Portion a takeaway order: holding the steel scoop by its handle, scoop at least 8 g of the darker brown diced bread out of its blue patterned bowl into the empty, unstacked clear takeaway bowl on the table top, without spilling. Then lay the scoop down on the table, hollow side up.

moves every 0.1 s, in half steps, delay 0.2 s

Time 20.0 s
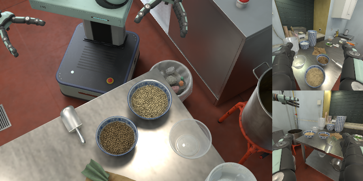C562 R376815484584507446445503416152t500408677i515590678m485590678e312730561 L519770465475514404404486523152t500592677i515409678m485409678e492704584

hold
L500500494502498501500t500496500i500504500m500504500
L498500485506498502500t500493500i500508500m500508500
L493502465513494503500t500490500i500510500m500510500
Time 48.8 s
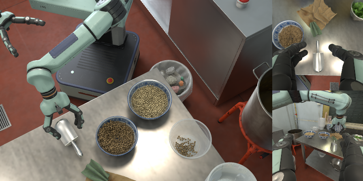C562 R376815484584507446446503416152t500408677i515590678m485590678e312730561 L425839386526586456418496442070t500547677i515455678m485455678e471763476

hold
hold
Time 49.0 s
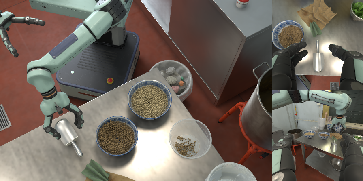C562 R376815484584507446446503416152t500408677i515590678m485590678e312730561 L425839386526586456418496442070t500547677i515455678m485455678e471763476

hold
hold
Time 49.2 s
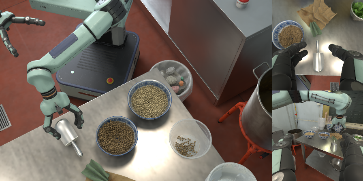C562 R376815484584507446446503416152t500408677i515590678m485590678e312730561 L425839386526586456418496442070t500547677i515455678m485455678e471763476

done
